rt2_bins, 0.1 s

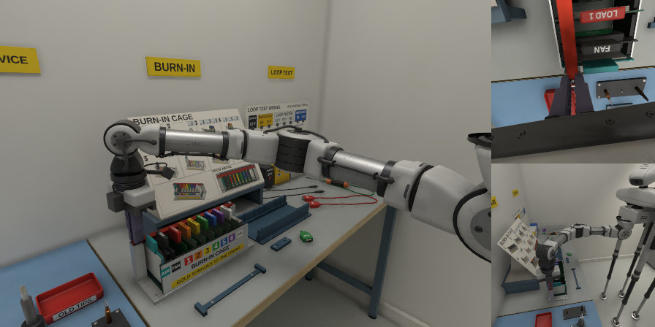R 811 280 981, -1 1 -100, -99 -11 1, 8. Base. Camera 272 482 1311, 67 -68 -29, -71 -70 1

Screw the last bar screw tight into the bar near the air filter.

0 128 128 128 127 129 118 255 128 128 128
